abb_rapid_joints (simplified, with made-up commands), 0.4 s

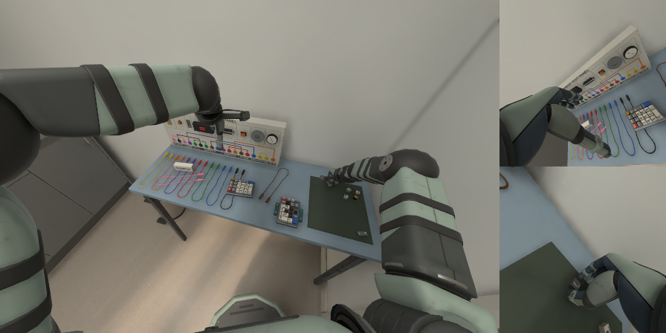R joints 105 32 -1 69 1 3 -10, 592 -471 17, 1 0 -100, 92 -39 0, 14, tips 13 21 104, 13 58 105, 6 37 62, -8 34 56. L joints 147 -1 43 85 44 -24 -3, 571 26 360, 0 0 -100, -100 0 0, 81, tips 13 10 103, 18 -89 104, 3 -89 105, -11 -90 102. Torso joints 772. Base. Camera 135 -12 685, 67 -9 -73, -13 -99 0
T_ROB_R: MoveAbsJ [105.3,31.9,-1.1,69.2,0.5,3.2,-10.5], v10, fine, tool0;
T_ROB_R: g_MoveTo 14.1;
T_ROB_R: Set_thumb [12.6,20.5,104.3];
T_ROB_R: Set_index [12.9,57.9,105.4];
T_ROB_R: Set_middle [5.7,36.5,61.7];
T_ROB_R: Set_ring [-8.2,33.7,55.6];
T_ROB_L: MoveAbsJ [147.3,-1.0,43.0,84.7,44.1,-24.0,-2.9], v10, fine, tool0;
T_ROB_L: g_MoveTo 80.6;
T_ROB_L: Set_thumb [12.6,10.3,103.3];
T_ROB_L: Set_index [17.8,-89.0,104.3];
T_ROB_L: Set_middle [3.4,-89.5,105.3];
T_ROB_L: Set_ring [-10.6,-90.1,102.1];
Set_torso [771.8];
Set_base [0.0,0.0,0.0];

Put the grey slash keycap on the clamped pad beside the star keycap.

T_ROB_R: MoveAbsJ [105.3,32.0,-1.1,69.4,0.5,3.3,-10.5], v10, fine, tool0;
T_ROB_R: g_MoveTo 4.0;
T_ROB_R: Set_thumb [12.7,27.2,104.3];
T_ROB_R: Set_index [12.9,48.5,105.5];
T_ROB_R: Set_middle [5.6,36.5,61.8];
T_ROB_R: Set_ring [-8.2,33.8,55.7];
